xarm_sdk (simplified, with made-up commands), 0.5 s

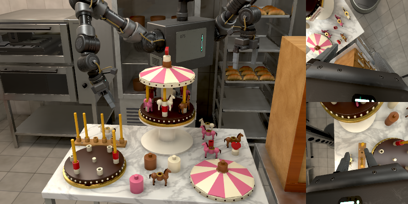R 243 -556 211, 19 37 -91, 89 -45 0, 44. L 526 -25 363, 0 0 -100, 0 100 0, 110. Base. Camera 1377 -1088 755, -76 51 -40, 56 83 -2
right.set_servo_cartesian([243.4, -555.6, 210.9, 179.8, -24.7, 63.2])
right.set_gripper_position(340)
left.set_servo_cartesian([526.4, -25.0, 362.5, -180.0, -0.1, 180.0])
left.set_gripper_position(850)
base.move(0.0, 0.0, 0.0)

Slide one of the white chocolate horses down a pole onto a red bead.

right.set_servo_cartesian([165.5, -559.0, 133.1, 180.1, -27.7, 65.7])
left.set_servo_cartesian([526.7, -25.4, 362.4, -180.0, 0.0, 180.0])
base.move(-0.1, 0.0, 0.0)
